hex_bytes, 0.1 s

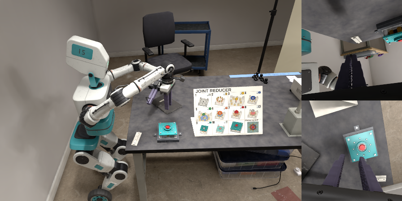R 60 786 1055, 0 100 0, -41 0 -91, 36. L -63 865 1207, -44 42 -79, 88 0 -48, 3. Base. Camera 990, -3 57 82, 100 6 0

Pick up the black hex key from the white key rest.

71974A7417FF80676AB757A284B8B671B74E7BAFFF800800800
